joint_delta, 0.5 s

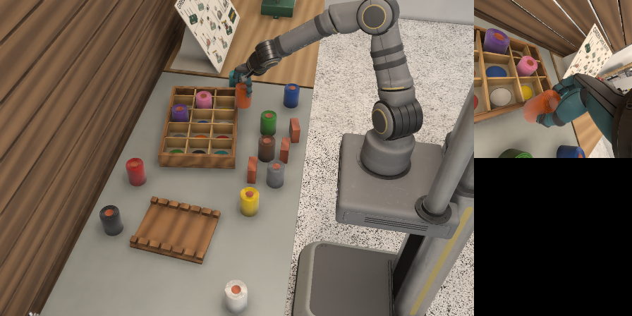R joints 59 26 44 110 109 -34 -100, 498 -205 934, 0 -1 -100, 68 -73 0, 45, tips 13 10 105, 17 68 105, 3 68 106. Torso joints 540. Base. Camera 284 1014 1878, 13 -69 -71, -98 -19 0

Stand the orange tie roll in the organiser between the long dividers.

R281628513287501306533485t501518498i500489499m500493499
